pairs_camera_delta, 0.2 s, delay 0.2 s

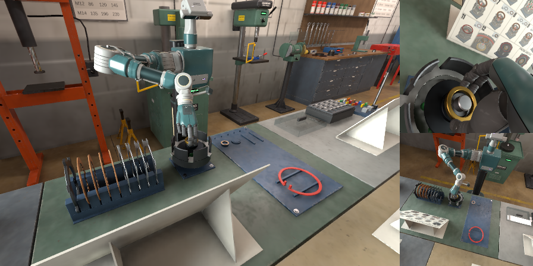R -34 25 784, -1 87 49, 17 48 -86, 48, tips 15 14 124, 24 77 125, 6 76 125, -10 43 56, -22 42 51. Base. Camera 524, 2 -87 -49

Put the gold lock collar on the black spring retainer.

position x=+0 y=+8 z=+5 rotation rx=+0.0 ry=+0.0 rz=-0.1 grip=-15 thumb thumb_x=+1 thumb_y=+16 thumb_z=-2 index index_x=-1 index_y=-9 index_z=-1 middle middle_x=+0 middle_y=-8 middle_z=-1 ring ring_x=+0 ring_y=+0 ring_z=+0 little little_x=+0 little_y=+0 little_z=+0 | base forward=+0 left=+0 turn_left=+0.0
